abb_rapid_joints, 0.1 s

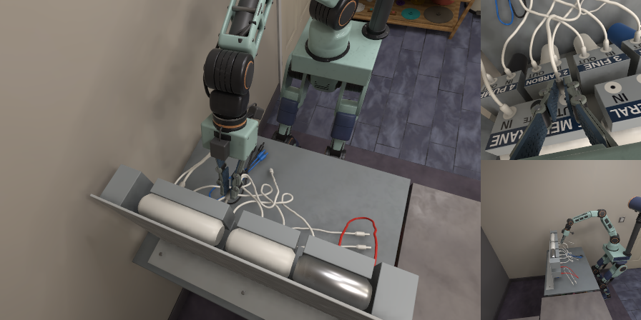R joints 26 29 29 80 -16 52 5, 670 -53 347, 38 0 -93, 0 100 0, 13. Torso joints 356. Base. Camera 858 149 948, -38 -30 -87, -40 90 -14
MoveAbsJ [25.7,29.2,29.4,80.4,-16.4,51.8,5.4], vmax, fine, tool0;
g_MoveTo 12.5;
Set_torso [356.1];
Set_base [0.0,0.0,0.0];

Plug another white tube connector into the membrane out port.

MoveAbsJ [24.9,30.6,29.0,78.4,-16.8,52.5,5.5], vmax, fine, tool0;
g_MoveTo 0.0;
Set_base [0.2,0.0,0.0];
